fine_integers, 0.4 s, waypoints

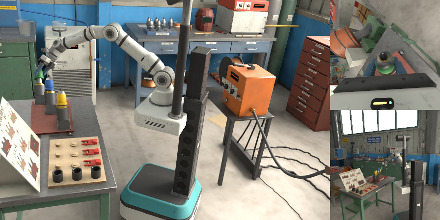R 808 207 182, 33 56 -76, -2 -80 -60, 48. Base. Camera -521 1813 999, 26 -85 -45, -94 -33 8
80817,20695,18247,-24674,1685,-4125,4773,0,0,0

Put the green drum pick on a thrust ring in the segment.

79122,22572,16154,-24697,1678,-4096,3312,112,4,0
